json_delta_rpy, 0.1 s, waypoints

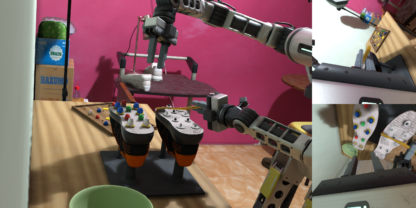R 607 -32 1134, 18 43 -88, -79 -47 -39, 40. L 444 -62 993, 40 -91 -9, -20 0 -98, 8. Base. Camera 920 1096 1350, -27 -92 -28, -96 24 12

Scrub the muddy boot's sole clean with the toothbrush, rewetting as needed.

{"right": {"position": {"x": -2.2, "y": 0.5, "z": 2.1}, "rotation": {"roll": 0.0, "pitch": -0.1, "yaw": 0.0}}, "left": {"position": {"x": -16.6, "y": -0.2, "z": -0.5}, "rotation": {"roll": -0.1, "pitch": 0.7, "yaw": 0.4}, "grip": 0.00}, "base": {"forward": 0.1, "left": 0.0, "turn_left": 0.0}}
